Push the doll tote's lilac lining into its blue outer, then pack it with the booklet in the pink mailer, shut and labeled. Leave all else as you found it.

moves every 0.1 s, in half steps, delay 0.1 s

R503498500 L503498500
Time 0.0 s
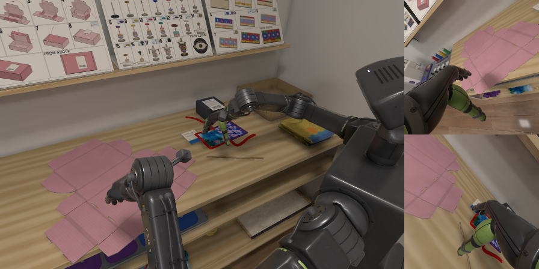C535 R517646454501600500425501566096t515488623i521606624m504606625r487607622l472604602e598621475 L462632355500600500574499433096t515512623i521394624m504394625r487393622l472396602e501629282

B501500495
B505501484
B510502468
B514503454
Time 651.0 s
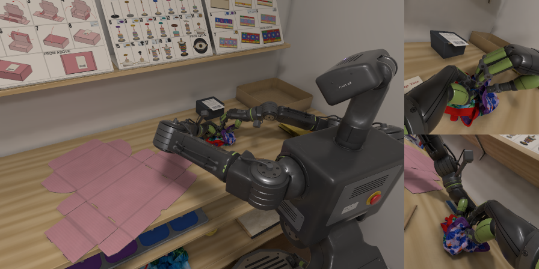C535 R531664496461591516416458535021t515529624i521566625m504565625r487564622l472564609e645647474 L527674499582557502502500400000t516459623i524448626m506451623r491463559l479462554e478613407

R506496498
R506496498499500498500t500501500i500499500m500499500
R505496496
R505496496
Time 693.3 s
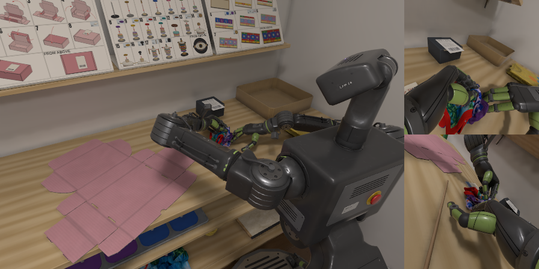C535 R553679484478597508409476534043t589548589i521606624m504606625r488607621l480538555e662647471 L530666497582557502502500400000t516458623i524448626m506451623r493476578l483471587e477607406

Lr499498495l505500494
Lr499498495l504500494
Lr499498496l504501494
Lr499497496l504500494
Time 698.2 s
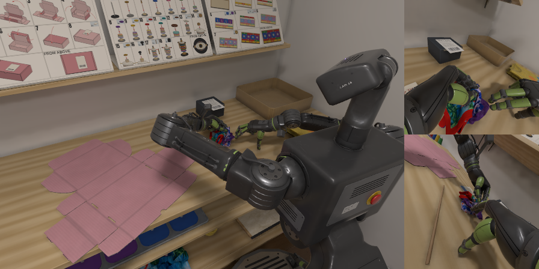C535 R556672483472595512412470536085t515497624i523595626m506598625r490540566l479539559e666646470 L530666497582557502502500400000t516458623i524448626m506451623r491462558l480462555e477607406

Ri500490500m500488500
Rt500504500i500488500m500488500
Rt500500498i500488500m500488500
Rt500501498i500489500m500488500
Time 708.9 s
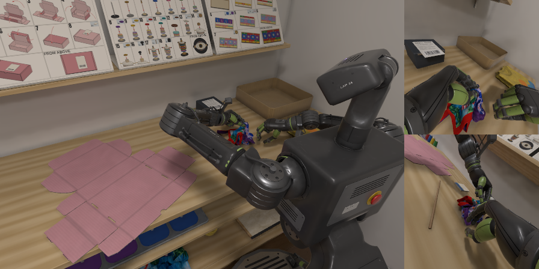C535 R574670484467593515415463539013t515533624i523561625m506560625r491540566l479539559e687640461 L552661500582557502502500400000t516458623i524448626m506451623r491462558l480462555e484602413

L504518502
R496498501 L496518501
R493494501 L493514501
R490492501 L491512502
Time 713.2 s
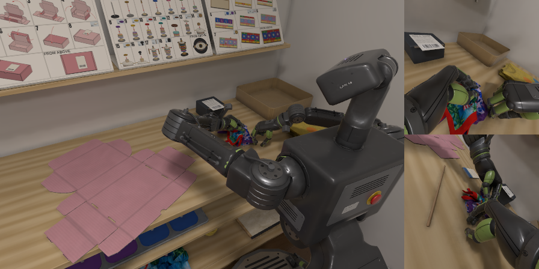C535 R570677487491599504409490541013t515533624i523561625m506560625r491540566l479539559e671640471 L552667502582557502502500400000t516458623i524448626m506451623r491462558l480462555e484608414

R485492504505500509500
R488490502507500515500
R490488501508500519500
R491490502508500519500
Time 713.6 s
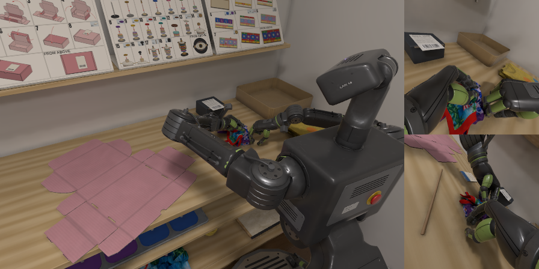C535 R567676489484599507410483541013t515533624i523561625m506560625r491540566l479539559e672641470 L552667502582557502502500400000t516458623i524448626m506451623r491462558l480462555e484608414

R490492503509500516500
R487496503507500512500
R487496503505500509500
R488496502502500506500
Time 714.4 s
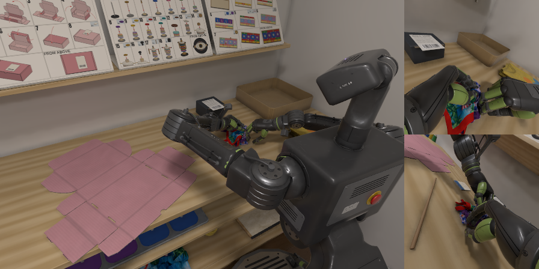C535 R562674490469594514414466539013t515533624i523561625m506560625r491540566l479539559e673645468 L552667502582557502502500400000t516458623i524448626m506451623r491462558l480462555e484608414

R499498498501500502500t500504500i500496500m500496500
R496498498503500503500
R494498500501500504500t499504500i500496500
R494498500502500506500t500503499
R493498501504500507500t501511496i499495498m500495498r499500498l500500498
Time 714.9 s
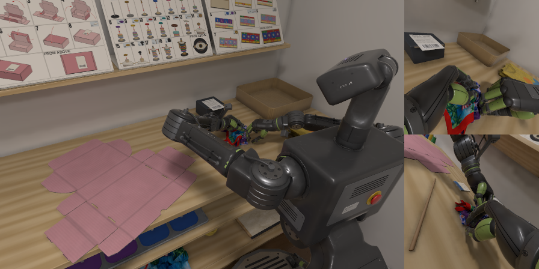C535 R561675491467593515415464539005t515537624i523557625m506556625r491540566l479539559e673646467 L552667501582557502502500400000t516458623i524448626m506451623r491462558l480462555e484608414

R492498499504500507500t500503499i500499499m500499499r499500500l500501500
R493500501504502507500t501508497i500496498m500496498r500500498l500500499
R493500501504500507500t501513495i499493498m499494497r500500497l500500497
R494498500504500507500t502515494i498492498m499493497l501500497
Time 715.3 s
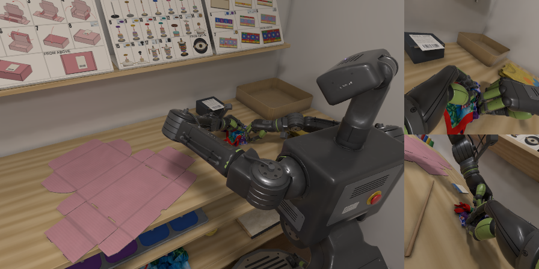C535 R560675491463591517417459538000t516543622i523554624m506554623r490540565l479539559e673648466 L552667502582557502502500400000t516458623i524448626m506451623r491462558l480462555e484608414

R494498500504500507500r500500497l501501498
R493498498t500495502i500501500m501503502r500500503l500500503
R496500498503500503500t499492503i501503501m501505503r500500502l500500502
Ri501502501r500500502
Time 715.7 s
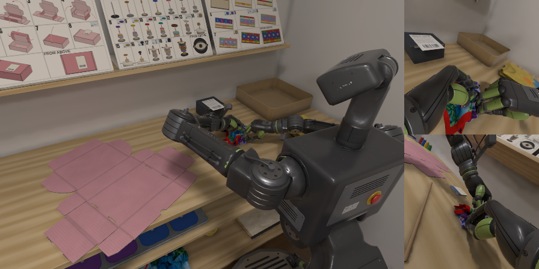C535 R558675491458589519419454537000t515545622i523554625m505552623r490540562l479540556e673650465 L552667501582557502502500400000t516458623i524448626m506451623r491462558l480462555e484608414

Rr500500502l500500502
hold
hold
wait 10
R499498498499500498500
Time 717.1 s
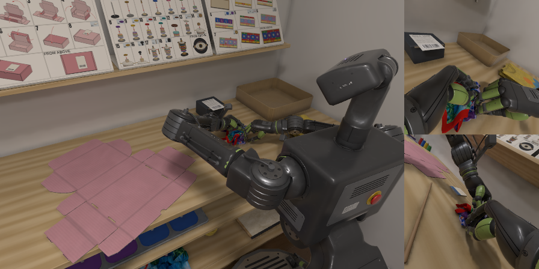C535 R558675492458588520420453537002t515538624i524556626m506556625r490540566l478539560e673651464 L552667502582557502502500400000t516458623i524448626m506451623r491462558l480462555e484608414

R497500500498500494500 L499500498
R494502500497500490500
R494506500495500488500 L500500500
R496508501494500487500 L498498501
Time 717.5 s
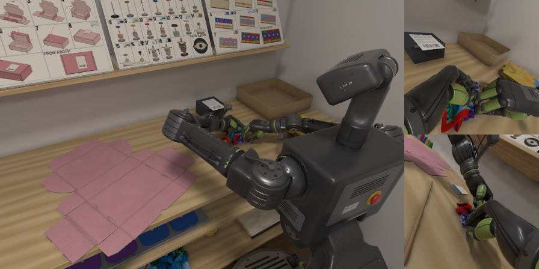C535 R557676492462591517417458538002t515538624i524556626m506556625r490540566l478539560e672650466 L551668502582557502502500400000t516458623i524448626m506451623r491462558l480462555e484608414

R496506501494500487500
R494504500494500490500 L497498500
R497506500495500491500 L499500498
R497506500498500491500 L499500498
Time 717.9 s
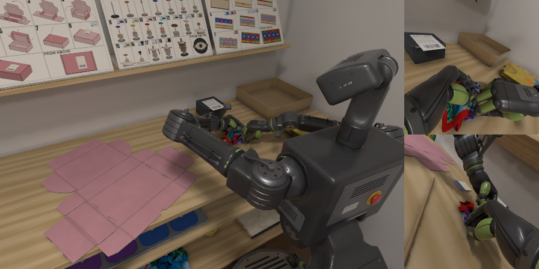C535 R557677492470594513414467539002t514538624i524556626m506555625r490540566l478539560e668648469 L551668502582557502502500400000t516458623i524448626m506451623r491462558l480462555e485608415

R497508500496500493500t501499501 L499498498
R497510500496500493500t501498501 L500498500
R498510501 L500498500
Rt501497501
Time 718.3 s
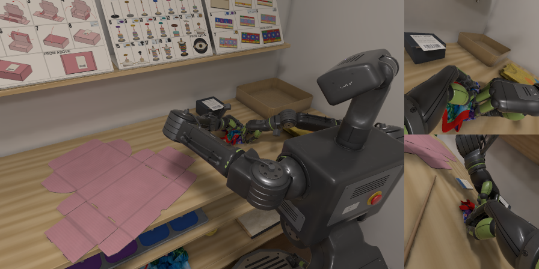C535 R557677492475596512412472539001t515540624i524556626m506555625r490540566l478539560e665646470 L550668502582557502502500400000t516458623i524448626m506451623r491462558l480462555e485608415

Rm500502500
Rt501496501
hold
hold
Rt501495501
hold
hold
Rt501495502m500502501
Rt501494502i500501499r500500501
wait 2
Ri500500501
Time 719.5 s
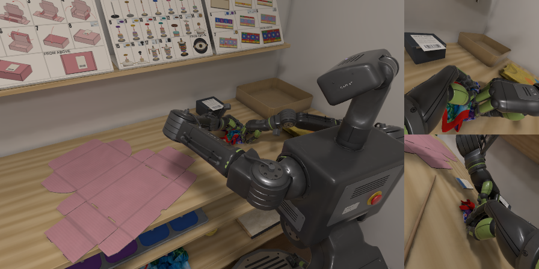C535 R556677492475596512412472539002t515539624i524556625m506556625r490540567l478539560e665646470 L550668503582557502503500400000t516458623i524448626m506451623r491462558l480462555e485608415

Rt501493502
R499510498499502498500 L500500497
R497510500496502495500 L499500498
R497510500495500491500 L496500498
R496510501494500487500t502493502r500500499 L494500500
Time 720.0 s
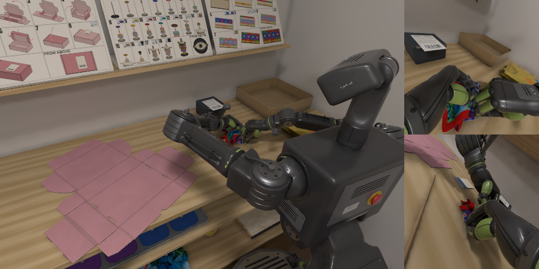C535 R556677492477597511412474540002t515538624i523556626m506556625r490540567l478539560e665646471 L550668503582557502503500400000t516458623i524448626m506451623r491462558l480462555e485608415

R496510501493500485500e478484514 L494500500
R496510501491500484500 L493500501
R496510501491500484500 L492500499
R497510500491502484500r499501500 L490500501
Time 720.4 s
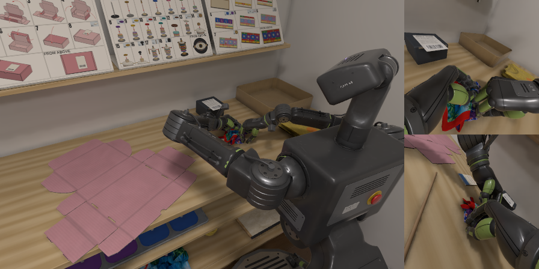C535 R555677492487599506410486541004t515537625i523556626m506556625r490540566l478539560e660643474 L548668503582557502502500400000t516458623i524448626m506451623r491462558l480462555e485609415

R497510500494502487500 L489498499
R499508498495500491500m500501500 L485498497
L482500497
Rr501500500 L479500497
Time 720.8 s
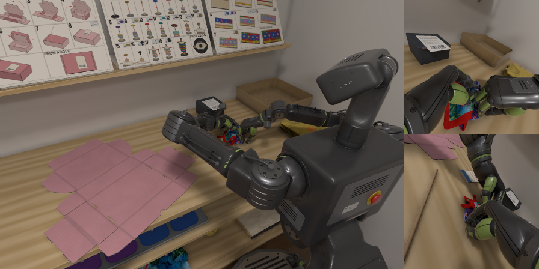C535 R555678493495600503409494541005t515536625i523556626m506556625r489541566l478539560e655640476 L545669503582557502502500400000t516458623i524448626m506451623r491462558l480462555e484609414

Rt502496501m500500501 L479500497
L479498497
Ri501500499 L482500497
Rt501497500 L482500497
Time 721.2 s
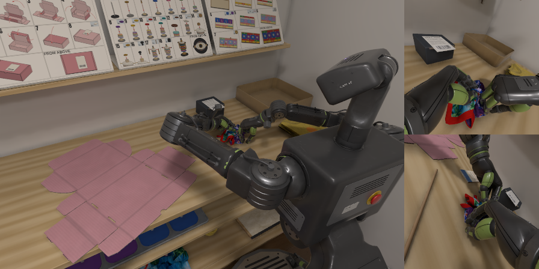C535 R555678493495600502409494541004t515536625i523555625m506556626r490541566l478539560e655640476 L541669503582557502502500400000t516458623i524448626m506451623r491462558l480462555e483609413

L485500497
L487498497
Ri500501501
Rt501498501 L499498498
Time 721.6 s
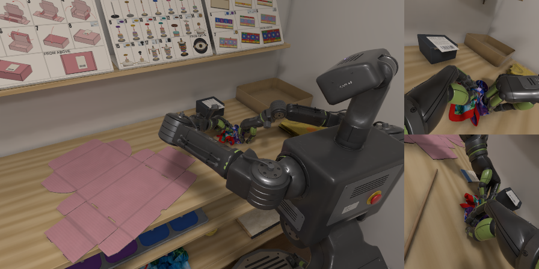C535 R555678493495600502409495541004t515536624i524556625m506556626r490541566l478539560e655640476 L538669503582557502503500400000t516458623i524448626m506451623r491462558l480462555e482610412

Rm500500499
Rt501499501i499501501
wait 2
Rt501499500
Rm500501501
Ri501500500
hold
Ri501500499
Rt501500500
hold
Ri500501500
Rt501500500
hold
L499498498
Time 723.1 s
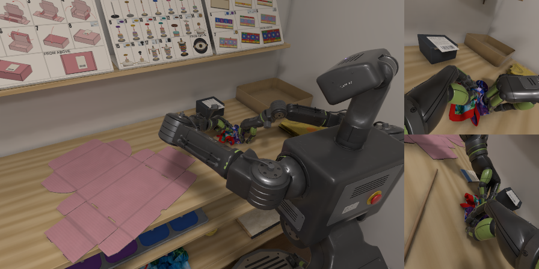C535 R555678493495600502409495541004t515537624i524556625m506556625r490541566l478539560e655640476 L538669503582557502502500400000t516458623i524448626m506451623r491462558l480462555e482610412

Ri499500501 L496500498
Rt500501500 L492502499
L487504500
L486504502
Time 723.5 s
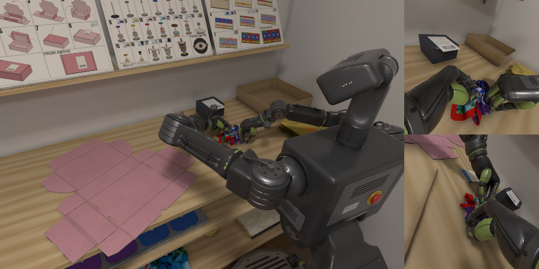C535 R555678493495600502409495541004t515537624i523556626m506556625r490541566l478539560e655640476 L536670503582557502502500400000t516458623i524448626m506451623r491462558l480462555e482610412

Rm500500501 L484506500
L484508500
L486508502
L488510502
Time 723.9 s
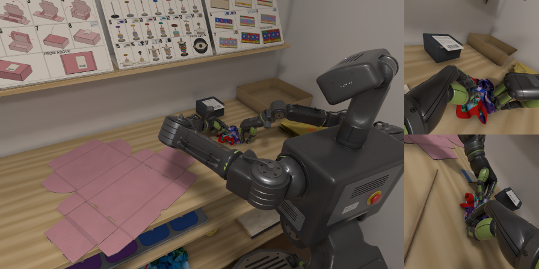C535 R555678492495600502409494541003t515538624i523555626m506555626r490541566l478539560e655640476 L532672503582557502502500400000t516458623i524448626m506451623r491462558l480462555e482612412

Ri501501500m500501500 L490512501
Rt501501500 L492512499
L496508498
Ri500502500 L499504498
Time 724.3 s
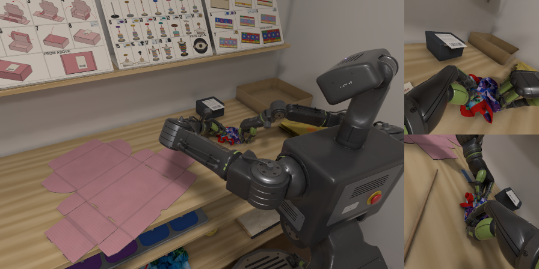C535 R555678493495600502409494541003t515538624i524555625m506556625r490541566l478539560e655640476 L531674503582557502502500400000t516458623i524448626m506451623r491462558l480462555e482614412

Rt500501500
hold
hold
R502504499t500488501i500513501m501512500
R503500497501500502500t500481500i500520500m501520499
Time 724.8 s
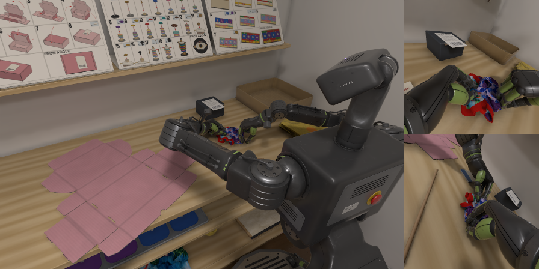C535 R555678493495600502409495541006t515538624i524559625m506558625r490541566l478539560e655640476 L531675503582557502502500400000t516458623i524448626m506451623r491462558l480462555e482615412

R503492497502500506500t500478500i500520500m500520499
R505484496504500507500t500482499i500512499m500509499
R505476496504500507500t500495500i500499500m499499501
R507474496504500507500t500503500i500494500m500495501
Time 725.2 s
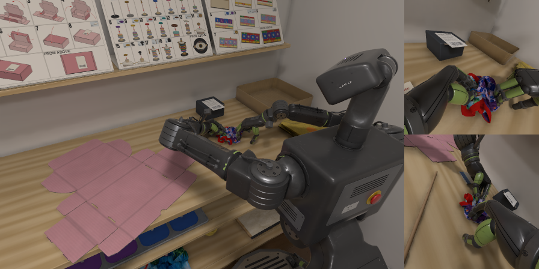C535 R556676492491600504409491541046t515516624i524578625m507576624r490541566l478539560e657640475 L531675504582557502502500400000t516458623i524448626m506451623r491462558l480462555e482614412

R509476498504500507500t500506500
R512478498504498507500t500505500
R514480501502498506500
R516480500502498506500
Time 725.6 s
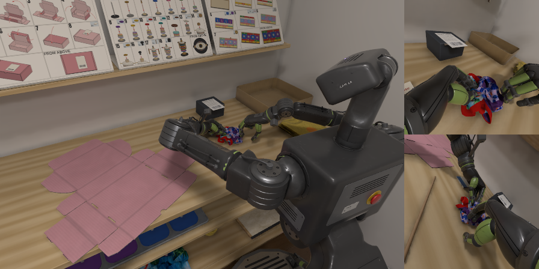C535 R558670492485599506410484540035t515522624i524572625m507571625r490541566l478539560e662639475 L531675503582557502502500400000t516458623i524448626m506451623r491462558l480462555e482614412

R516480500502496506500
R514482498502496506500
R511486501
R507490499
